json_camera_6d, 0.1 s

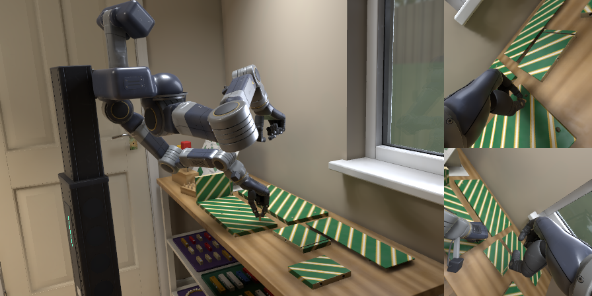R 146 -18 1252, 6 98 20, 66 -19 73, 11, tips 18 28 106, 18 66 108, 7 43 74, -10 40 66, -22 39 60. L 135 234 1399, 6 98 20, -100 7 -4, 0, tips 15 -38 124, 16 -56 126, 7 -45 63, -10 -42 56, -22 -42 51. Base. Camera 1330, -6 -98 -20
{"right": {"position": [0.146, -0.018, 1.252], "rotation": [-0.748, -0.087, 0.658, 0.661, -0.190, 0.726], "gripper": 0.011, "thumb": [0.018, 0.028, 0.106], "index": [0.018, 0.066, 0.108], "middle": [0.007, 0.043, 0.074], "ring": [-0.010, 0.040, 0.066], "little": [-0.022, 0.039, 0.060]}, "left": {"position": [0.135, 0.234, 1.399], "rotation": [0.057, 0.195, -0.979, -0.996, 0.073, -0.044], "gripper": 0.000, "thumb": [0.015, -0.038, 0.124], "index": [0.016, -0.056, 0.126], "middle": [0.007, -0.045, 0.063], "ring": [-0.010, -0.042, 0.056], "little": [-0.022, -0.042, 0.051]}, "base": [0.000, 0.000, 0.000]}

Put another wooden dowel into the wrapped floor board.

{"right": {"position": [0.147, -0.018, 1.252], "rotation": [-0.748, -0.087, 0.658, 0.661, -0.191, 0.726], "gripper": 0.012, "thumb": [0.018, 0.028, 0.106], "index": [0.018, 0.066, 0.108], "middle": [0.007, 0.044, 0.074], "ring": [-0.010, 0.040, 0.066], "little": [-0.021, 0.039, 0.060]}, "left": {"position": [0.140, 0.236, 1.399], "rotation": [0.058, 0.206, -0.977, -0.997, 0.066, -0.045], "gripper": 0.000, "thumb": [0.018, -0.051, 0.120], "index": [0.018, -0.043, 0.122], "middle": [0.007, -0.045, 0.063], "ring": [-0.010, -0.043, 0.056], "little": [-0.022, -0.042, 0.051]}, "base": [0.000, 0.000, 0.000]}
